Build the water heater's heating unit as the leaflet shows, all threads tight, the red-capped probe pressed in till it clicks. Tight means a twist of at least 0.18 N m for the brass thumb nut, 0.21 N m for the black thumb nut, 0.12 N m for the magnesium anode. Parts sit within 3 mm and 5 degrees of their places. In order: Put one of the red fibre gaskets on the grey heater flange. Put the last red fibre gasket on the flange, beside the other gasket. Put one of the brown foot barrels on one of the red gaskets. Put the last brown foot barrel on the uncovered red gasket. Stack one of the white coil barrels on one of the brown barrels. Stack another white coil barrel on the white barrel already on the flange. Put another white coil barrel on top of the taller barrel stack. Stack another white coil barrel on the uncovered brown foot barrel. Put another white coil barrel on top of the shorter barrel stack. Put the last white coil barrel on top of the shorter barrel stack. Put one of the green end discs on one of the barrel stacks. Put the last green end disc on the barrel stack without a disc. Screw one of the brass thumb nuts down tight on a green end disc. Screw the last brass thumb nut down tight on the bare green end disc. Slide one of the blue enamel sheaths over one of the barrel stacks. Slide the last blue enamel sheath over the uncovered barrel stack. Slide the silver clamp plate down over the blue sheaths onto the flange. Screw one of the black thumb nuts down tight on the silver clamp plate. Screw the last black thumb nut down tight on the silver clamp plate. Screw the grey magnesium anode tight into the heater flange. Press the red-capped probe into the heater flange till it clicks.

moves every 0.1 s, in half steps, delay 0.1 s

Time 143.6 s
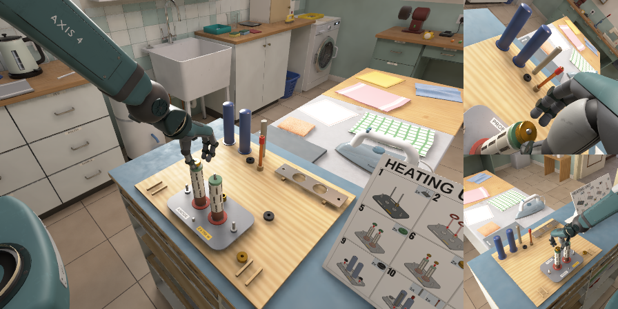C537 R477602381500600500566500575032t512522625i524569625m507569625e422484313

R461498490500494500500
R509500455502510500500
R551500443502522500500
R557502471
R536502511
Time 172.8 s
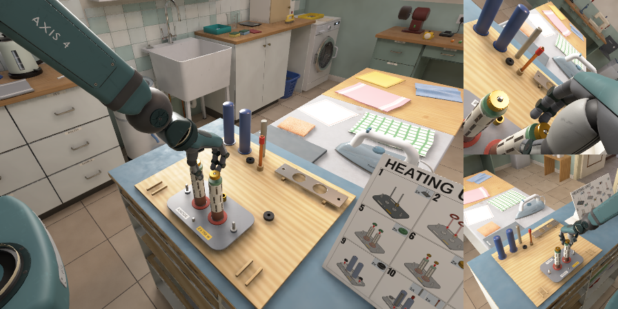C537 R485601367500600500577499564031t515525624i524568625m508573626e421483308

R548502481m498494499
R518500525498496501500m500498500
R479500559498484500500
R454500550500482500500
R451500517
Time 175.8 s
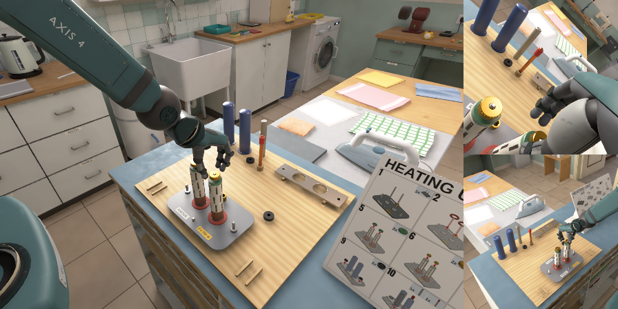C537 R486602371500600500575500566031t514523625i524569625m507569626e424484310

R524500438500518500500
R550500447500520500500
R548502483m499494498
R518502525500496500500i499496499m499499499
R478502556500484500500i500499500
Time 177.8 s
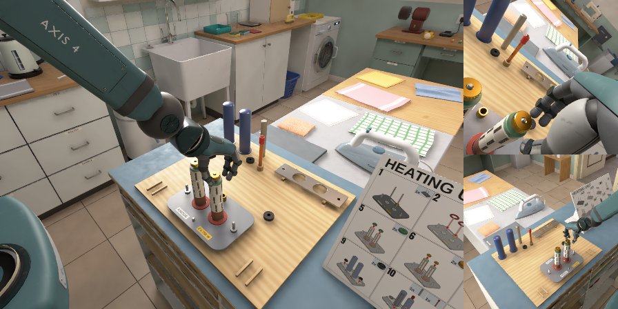C537 R492602364500600500580500559029t515525624i524569626m506568625e423483308

R453500548500482500500m500501500
R451500517
R480500474500502500500t502503500
R526500438500518500500t501501500
R551500445500520500500m500499500
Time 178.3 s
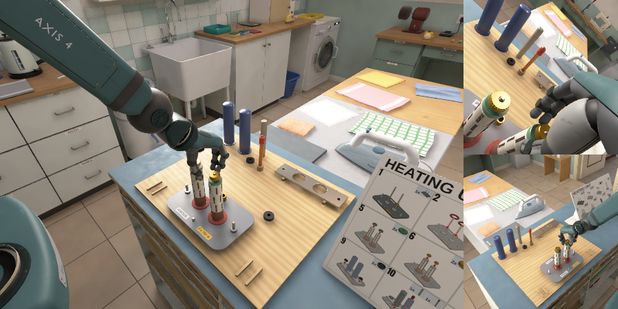C537 R485602367500600500576500565031t515525624i524569625m507573626e421483308

R548502483
R518500527500496500500i499496499
R478500556500484500500
R455500549500482500500
R451500517500488500500
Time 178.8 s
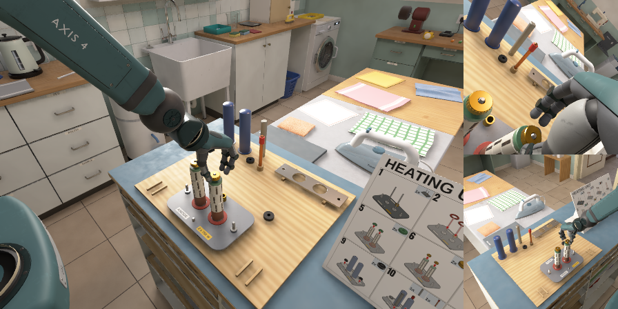C537 R489602369500600500576500565032t513521624i524568625m506569625e424484310

R478500474500502500500i500501500
R524498438502518500500
R550500447500520500500
R548504483m499494498
R520502526500498500500i499495499
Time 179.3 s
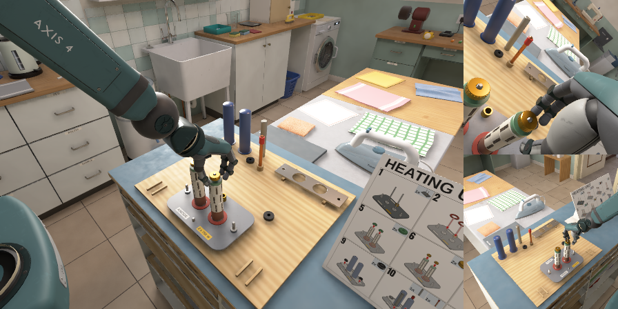C537 R490602362500600500580500559030t515525624i524571625m507569626e422483307

R480500557500486500500i500498500m500499500
R455498549500482500500m500501500
R451498517500488500500t504504500m500501500
R477500476500502500500i500501500
R524500438502518500500
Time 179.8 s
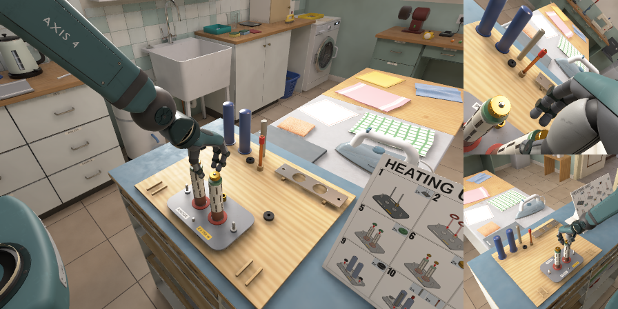C537 R484602370500600500575500567029t515525624i524568625m506569625e422483310

R551500445500520500500m500499500
R548502483m499494499
R518502527500496500500i499495500m500498500
R479502559500484500500i499498500
R455500549500482500500
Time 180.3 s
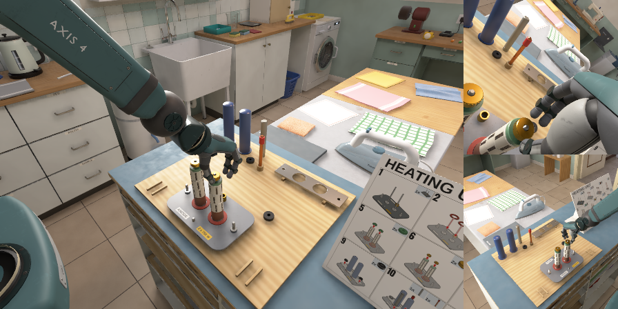C537 R491602367500600500579500561031t513523624i524569625m506568625e425484309

R451498517500488500500
R478500474500502500500i500501500
R524500438502518500500t500501500
R551500445500520500500
R548502483i500499500
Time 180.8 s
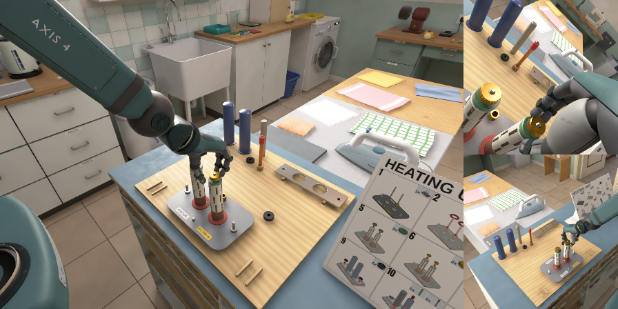C537 R488602364500600501579500561032t515525624i524573626m507571626e422483308

R520500526500496500500i499495499
R480500557500486500500i500498500
R455500549500482500500
R450500518
R477500476500502500500i500501500
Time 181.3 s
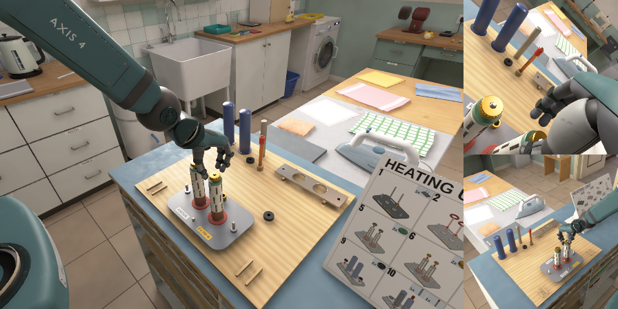C537 R486602371500600500575500566030t514524625i524568625m506569625e424484310

R524500438500518500500
R551500445500520500500
R548502483i500499500
R518500525500496500500i499495499
R478500556500484500500i500499500
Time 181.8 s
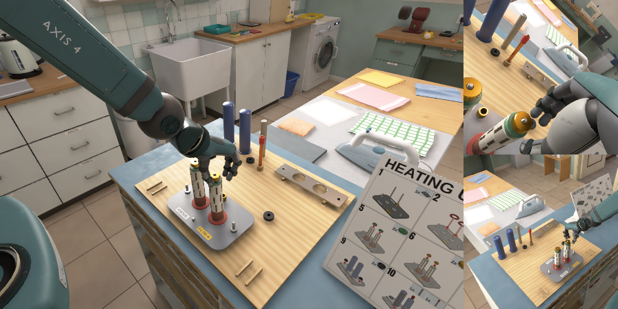C537 R492602364500600500581500559029t515525624i524569626m506569625e424483308

R455500549500482500500
R452500517500488500500
R480500474500502500500
R523498440502518500500
R549500446500520500500
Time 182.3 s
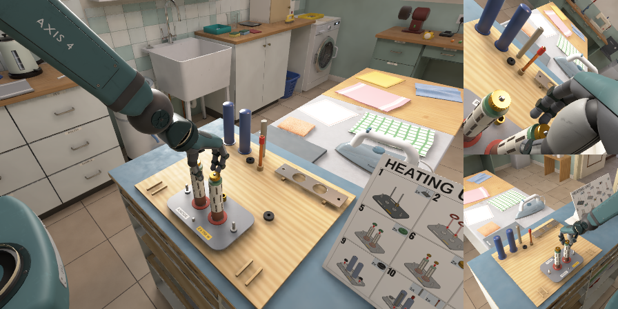C537 R485602367500600500576500565031t515525624i524569626m507573627e422483309

R548502483m499494498
R520502526500496500500i499496499
R480502557500486500500m500500499
R467500543500486500500m500501500
R484498500500498500500
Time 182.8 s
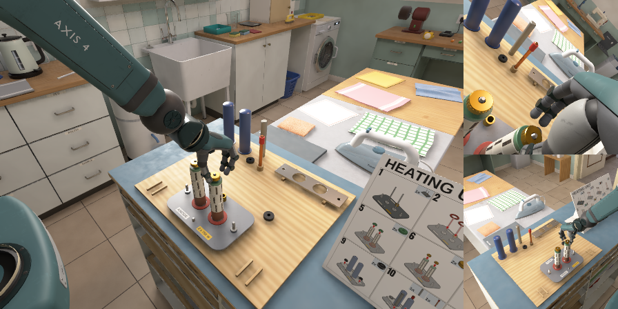C537 R489602370500600500577500564033t513521625i524569625m506568625e425484310

R502500476500506500500
R505500481
hold
R500500500
hold
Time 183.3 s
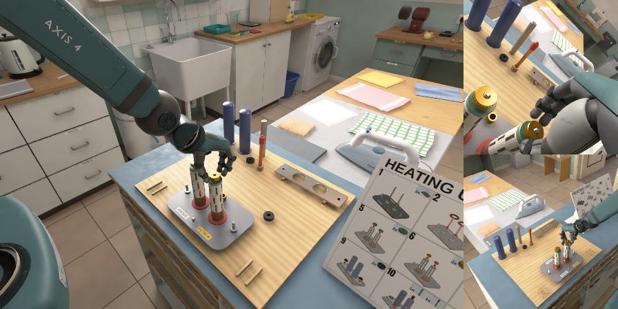C537 R488602367500600500578500563029t515525624i524568625m506569625e423483309

R489500503500496500500
R465500516500490500500
R475500500500496500500
R519500457500514500500m500499500
R549500451500520500500m500497500
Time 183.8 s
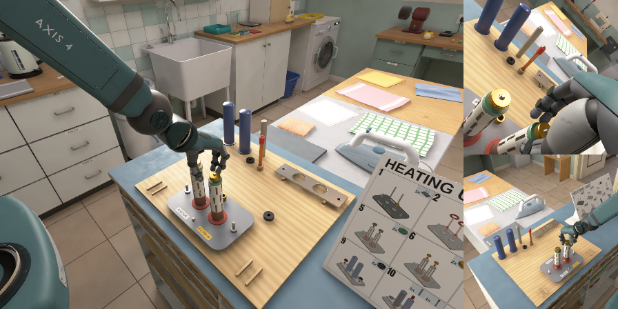C537 R485602367500600500576500565031t515525624i524568625m507574626e422483308

R548500483m500494499
R518500525500496500500m500498500
R477500558500484500500
R455500549500482500500
R451498517500488500500m500501500
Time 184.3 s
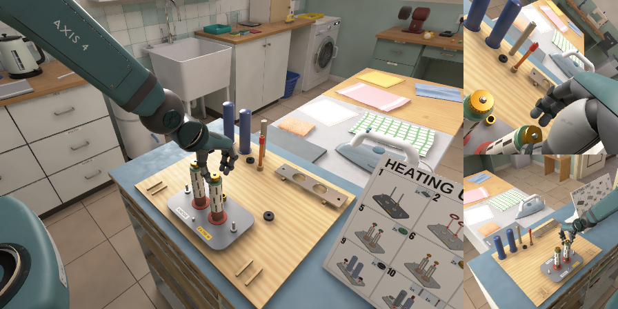C537 R489602370500600500576500565032t513522625i524569625m506568625e425484310

R478500474500502500500
R526500438502518500500
R550500447500520500500
R548502483m499494498
R518500525500498500500
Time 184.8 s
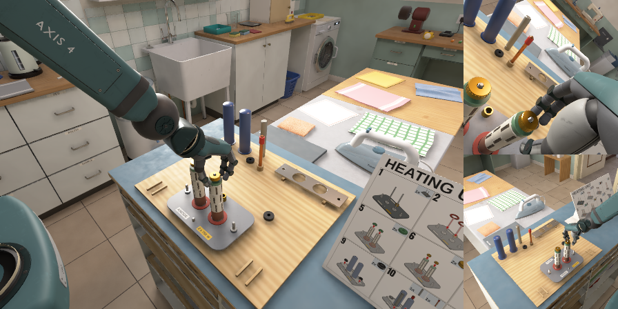C537 R490602363500600500580500560031t515525624i524571625m507570626e423483308

R480500557500486500500m500499500
R467500543500486500500
R485500500500498500500
R502500476500506500500
R505498481
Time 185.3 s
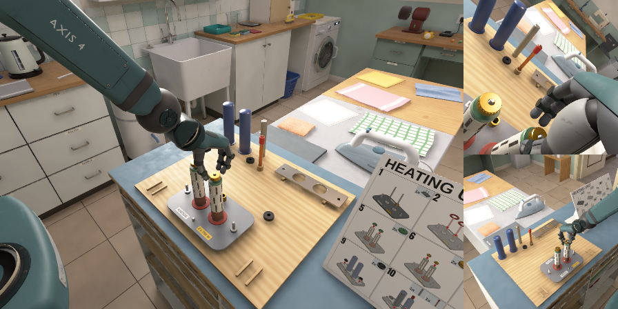C537 R488603368500600500577500564029t515525624i524569625m506569625e424484310

hold
hold
R500502502488478489500t500499500i500501500m500501500
R497502503479456478500
R494502507476448473500
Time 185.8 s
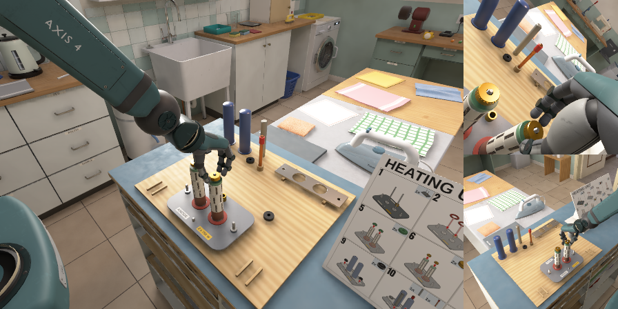C537 R489602367505600495571500571030t515525624i524569625m506569625e423483309

R493502504479450470500
R493502502481454468500
R494502500485458469500t500506500i500496500m500495500
R494502500490474481500
Ri500496500m500495500
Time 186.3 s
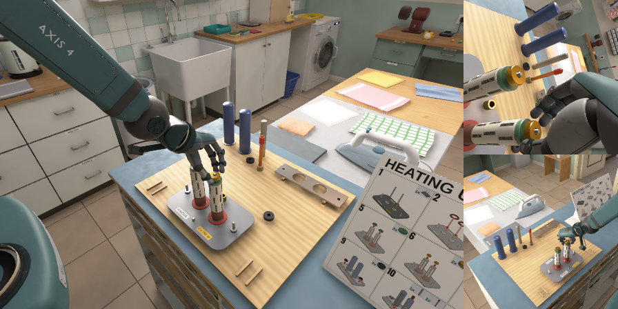C537 R488603367535593486536500593026t515526625i524568625m506567625e422483310

R500500502t500499500i500495500m500495500
Rm500495500
Ri500495500m500495500
Ri500495500m500500499
Ri500495500m500501499
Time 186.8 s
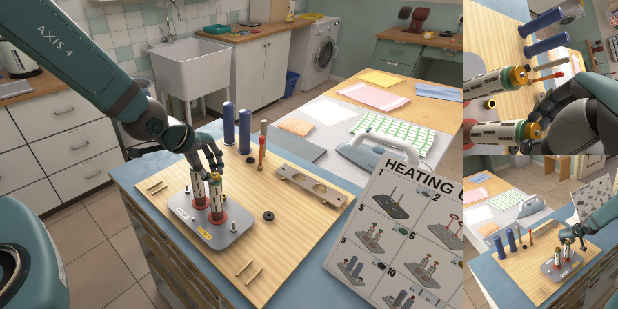C537 R488603367536592486535500594021t515525625i524561625m507561626e422483310

Ri500494500
Rt501512497i499496498m500494498
Rt502521494i498492496m499490497
Rt503528491i497488495m499488496
R500500498501502502500t503526491i497487495
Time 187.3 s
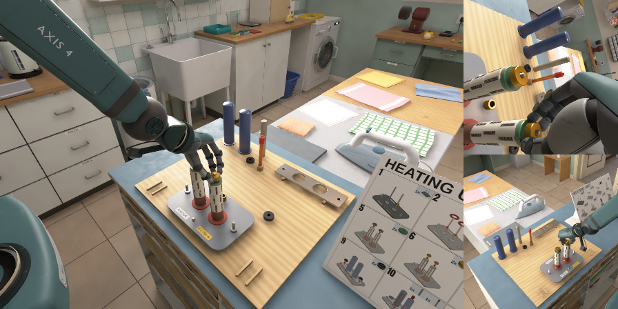C537 R488603367536592486535500594018t515528624i524560625m506561625e422483310

R504498499505514512500i497486495m500488495
R506498500511530521500t502521493i498488495m500490495
R509500498514538528500t501517495i499491497m499491496
R507500498516542529500t502520494m499490496
R507498496518544525500t504523493i498491497m499488496
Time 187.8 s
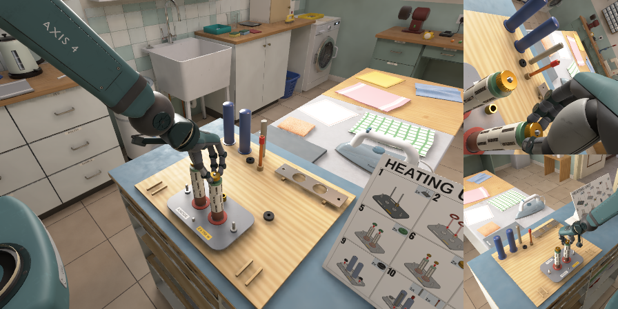C537 R488603367518598488554500584016t513528624i524558625m506561625e423483310

R508500494521546524500t505525491i498490496m499487494
R506500493523546522500
R504500493524546520500t505524492
R504500493526546519500
R504502493529546517500
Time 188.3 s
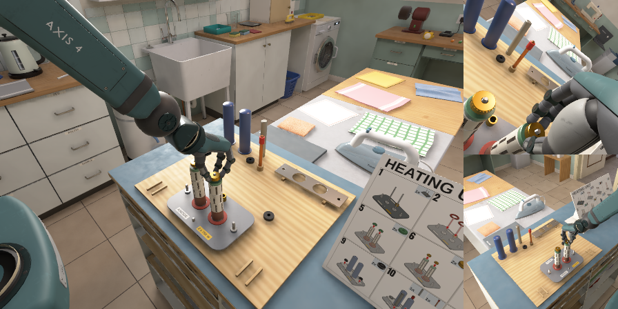C537 R489603367496600506583500555015t513529624i525557625m506562625e424483309

R502502490530544514500
R500502490530542512500
R498504491531540510500t507524492
R498504491529534509500
R498504493519522505500
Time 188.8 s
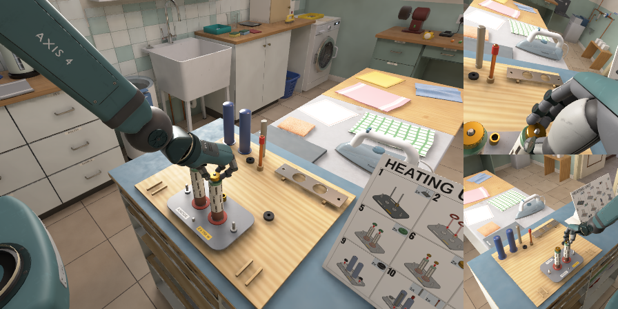C537 R489602367493593535598499521015t512529624i525557625m506562625e424483308

hold
Rt509524492m499484494
hold
Rt507518495i498494498m500488496
R499504498t502506499i499498500m500496499
R498502500496496501500t499499500i500501500m500501500
R498502501480480497500t500497500i500503500m499503500
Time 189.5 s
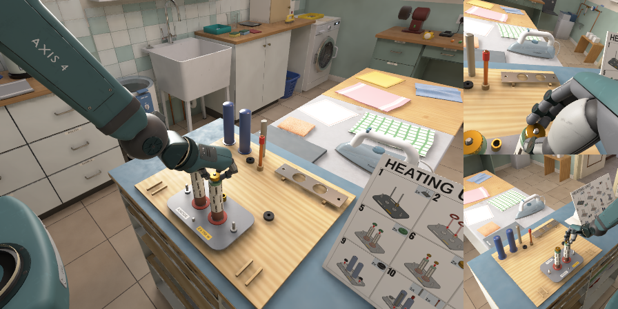C537 R489602367495591541599499514017t512528624i525557625m507563625e424483308

R499502504465460493500t500495500i500505500m500505500
R498502508458446487500t502494500i500511500m500507500
R498500510459440482500t502498500i500511499m500505500
R498498510460438478500t502500500i499507500m500501500
R496498507463436474500t502501500i499502500
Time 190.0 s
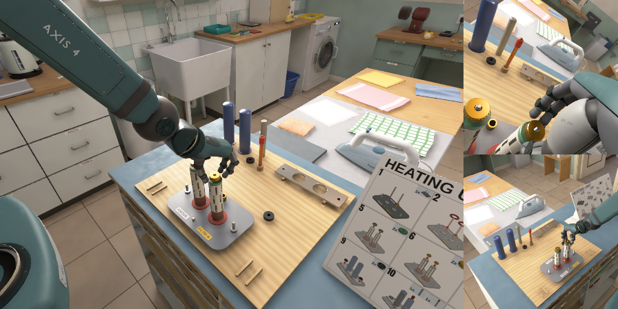C537 R489603367496600508585499553032t513523624i525569625m506571625e424483309

R494500507468436469500i499499501
R492500506471436466500
R491502504476440463500
R489502501481448462500t500505500i500494500m500496500
R494502500487468476500
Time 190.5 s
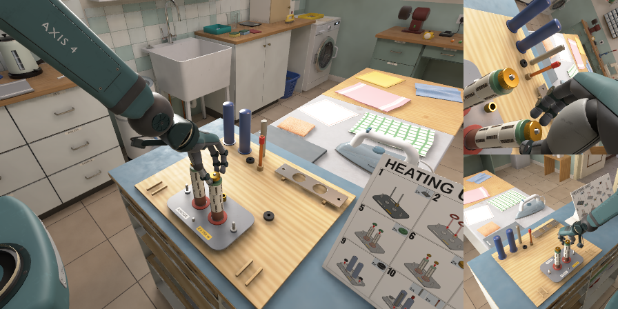C537 R488603367528595487544500590031t515524624i524569626m506569625e423483310

R498500501496488491500i500494500m500496500
Rt500501500i500494500m500496500
Rt500499500i500494500m500496500
Ri500494500m500496500
Ri500499499m500496500
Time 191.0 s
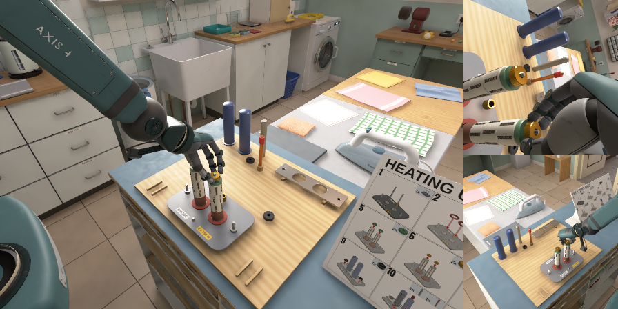C537 R488603367537592487535499594021t515526625i524560626m506562625e422483309

Rm500495500
Rt500506499i499495499m500499499
Rt501516496i498490497m500495497
Rt502524493i497486496m500491495
Rt502525492i497486495m499489495
R500502498500502502500t502525492i497485495m499489495
R502502499505514514500
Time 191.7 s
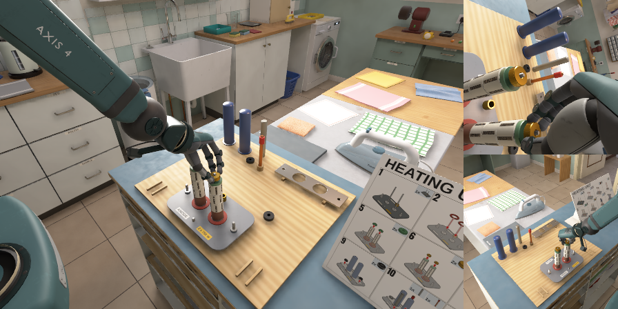C537 R488603367537592487535499594017t515528624i524559626m506561625e422483310

R507500498511530523500
R507500496514538528500
R507500496516542529500
R508500494518544527500t506525491i497488495m500488495
R508500494521546524500
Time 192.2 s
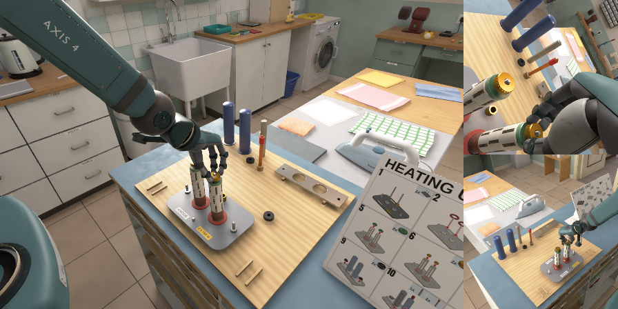C537 R488603368516598489557500582016t511528624i524556626m506561625e423483310

R506500493523548522500
R506500491526548521500t510524492
R504500491526546519500
R504500491527546517500t514524492m499486494
R502500490530544514500
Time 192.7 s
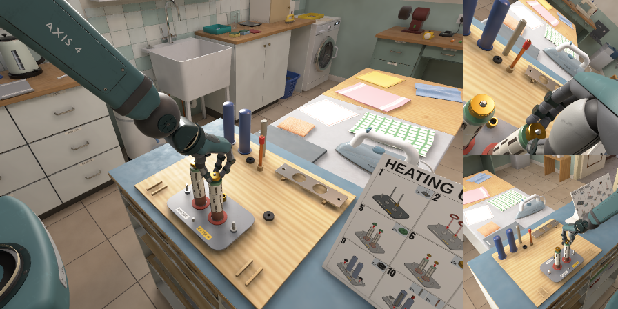C537 R488603367495599509586500552015t508530623i524556625m507562625e424483309

R502502490530542512500
R500502490531540510500t514524492i497487495
R499504489529534507500t514524492m499487495
R498504493519522505500
hold
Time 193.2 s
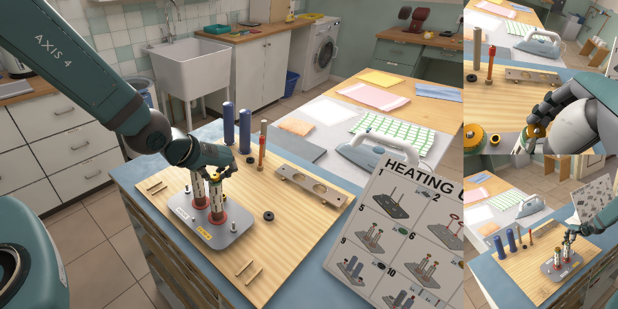C537 R489602367494593537598499518016t511529624i524557626m507562624e424483308

hold
Rt514524492i497485494
R499502498t511518495i498489496m499490497
Rt504506499i499496499m499496499
R499500498496498501500t500499500i499502500m500501500
R500500502482480498500t500497500i499504500m500503500
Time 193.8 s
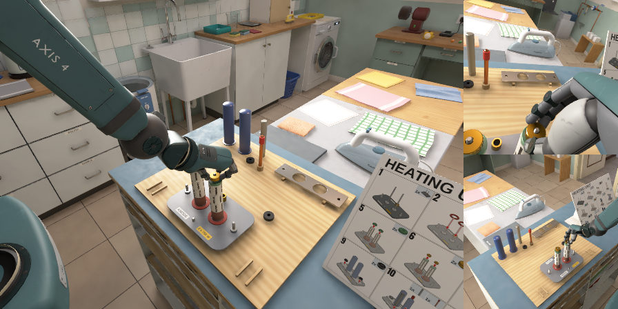C537 R489602367494591540599500514017t511528624i525558626m507563624e424483308

R500502506465460491500t500495500i500505500m500505500
R500500508458446485500t502493500i499512499m500508501
R498500508459442482500t503497500i499512498m500509501
R496498509462438478500t503500500i499506499m500502500
R494498509463436474500i499500500m499498500
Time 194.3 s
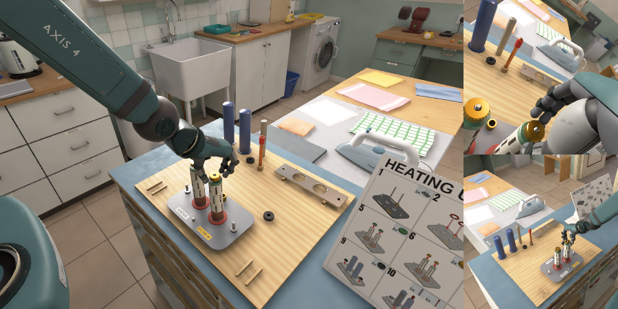C537 R489603367496600508585499552035t513522624i524571625m507573625e424483309

R494500507467436469500i500497500
R493500504471438466500
R491502504476440463500
R491502502480448464500t501504500i500496500m500495500
R494502500487468476500
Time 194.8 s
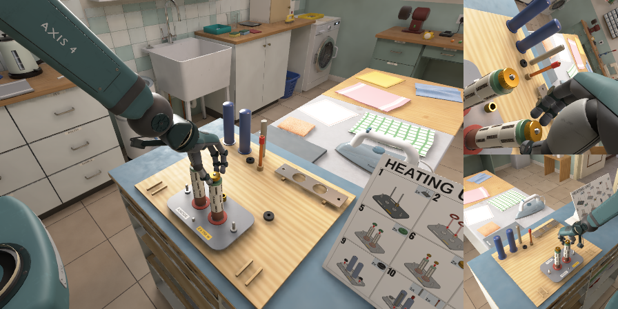C537 R488603367528595487544500590031t514524624i524569625m506569625e423483310

R498500501i500496500m500495500
R500500502500498498500t500503500i500496500m500495500
Rt500498500i500496500m500495500
R500500500500500500500i500496500m500495500
Rt500499500i500496500m500501500
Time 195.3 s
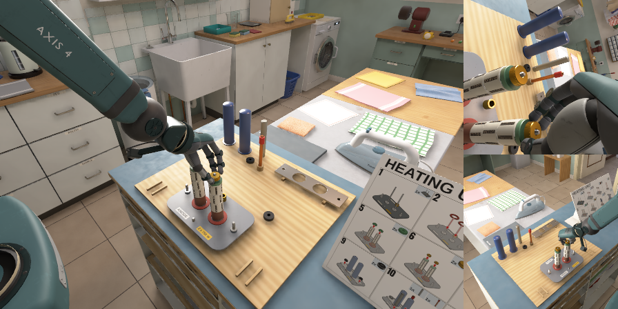C537 R488603367537592487535500594022t515526624i524563625m506562626e422483310

Ri500499500m500499499
Rt501510499i499497499m500495498
Rt502517496i499493498m500491497
R500500500501502502500t501514496
R502500500505516512500t501516495i499492497m500491496
R504500499511530523500
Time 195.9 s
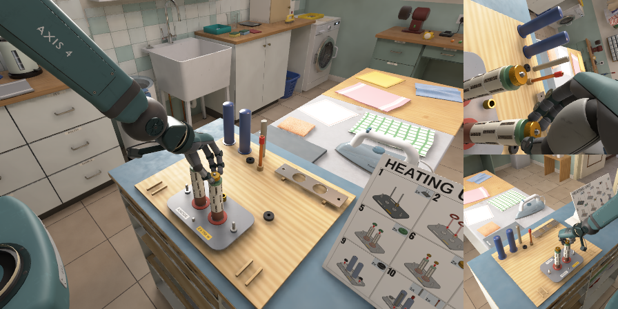C537 R488603367536592487535500594018t515528624i524561625m506561625e422483310

R506498500514538528500t503518495i498492497m499490496
R505498497516542527500t504517495i498493497m499491496
R505498495518544525500t505519494i498493497m499490496
R505498495521546524500t507522493i499491497m499489495
R505498495523548522500t508523493i499491497m499488495
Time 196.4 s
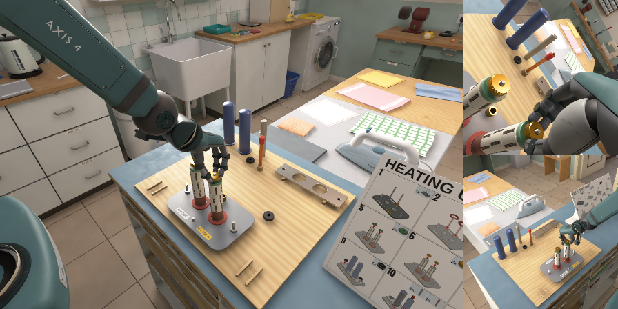C537 R488603367511599492564500577017t511528624i523560624m506561625e423484310

R503498495526548521500t510522493
R504500493526548519500t512523493
R502500492527546517500
R502502490530544514500
R503502488530542512500t507521493i498494498m500485494
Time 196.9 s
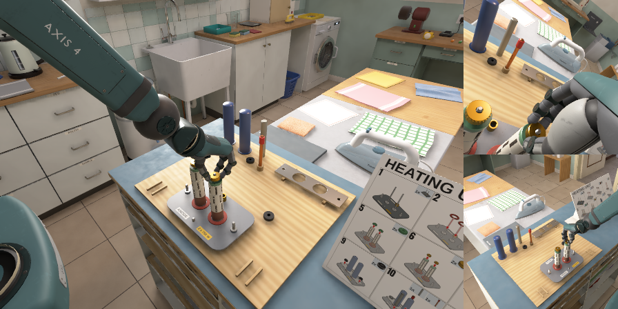C537 R488603367493599514589500545016t513530624i524557624m506563625e424483309

R501504488531540510500
R499506489529536509500
R498504491519524507500
R500506494507510504500
R499506496
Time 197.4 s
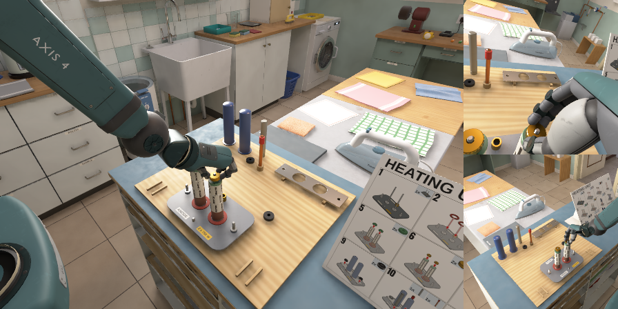C537 R489602367494591540599499515016t513529624i523558624m507563625e424483308

hold
Rt506517495i499496498m499489496
R499504496t502506499i500498500m500496499
R499502498496498501500t500499500i500501500m500501500
R498502500482480498500t500497500i500503500m500503500
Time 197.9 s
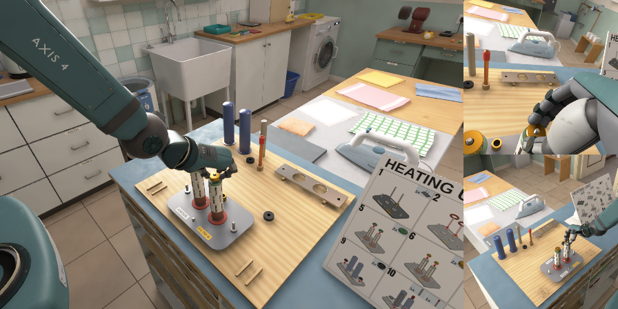C537 R489602367495591541599499514017t514529624i523558624m507563625e424483308

R499502504465460491500t500495500i500505500m500505500
R498502508458448487500t500495500i500509500m499506500
R498500508459442484500t501498500i500509500m499504500
R498498510460438478500i500505500
R496498509464434472500t501501500
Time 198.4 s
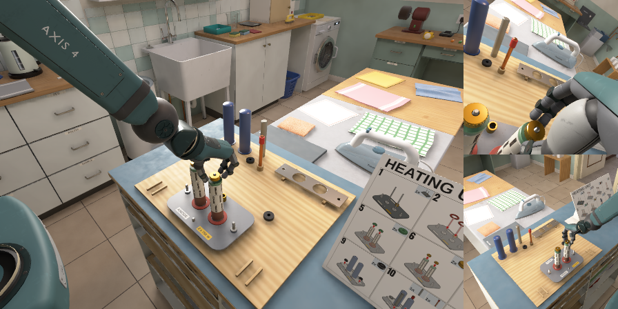C537 R489603367494599512588500547031t514523624i524568625m507570625e424483309

R494500507468436469500m500499500
R493500504471438466500i500500501
R491502504474440463500
R489502501481446462500t500504500i500496500m500495500
R494502500487468476500i500494500m500495500
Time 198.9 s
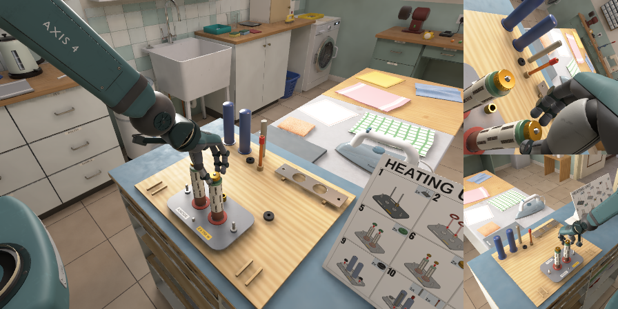C537 R488603367524596487548500588030t515524624i524570626m506569625e423483310

R498500501496488491500t500504500i500494500m500495500
Rt500504500i500495500m500495500
Rt500499500i500494500m500495500
Ri500494500m500494500
Ri500496500m500499500
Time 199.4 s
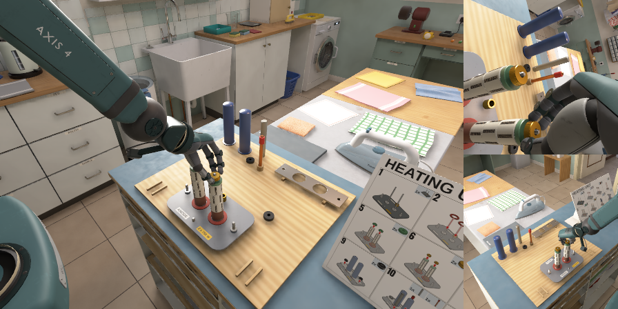C537 R488603367537592487535500594021t515527625i524562626m506562626e422483310

Rt501512498i499497499m500496498
R499502498t502522494i498493497m499492496
Rt502528491i498489495m499488494
R500500500501502502500t502525491
R504500499505516514500t502526491i498488495m500487494
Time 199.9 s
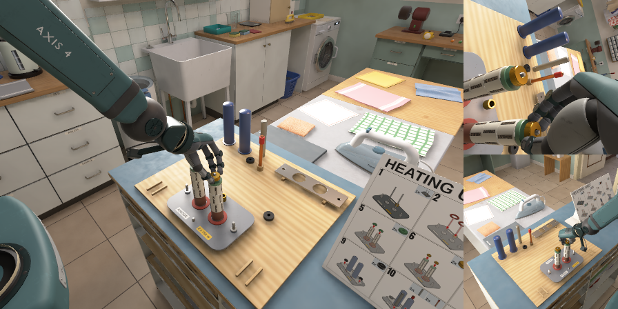C537 R488603367537592487535500594017t515529624i524560625m506561626e422483310

R506500500511530523500
R506498500514538528500
R507498498516542527500
R507500496518544525500
R508500494521546524500t508526491i498491497m498486494
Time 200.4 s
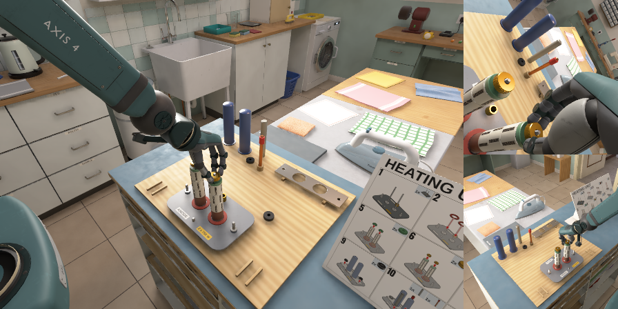C537 R488603367516598489557500582016t511528624i524557624m507562625e423483310

R506500493523548522500
R506500493524548520500
R506500491526546519500t512525492m500485494
R504500491527546517500
R502500490530544514500t515525491m500484493
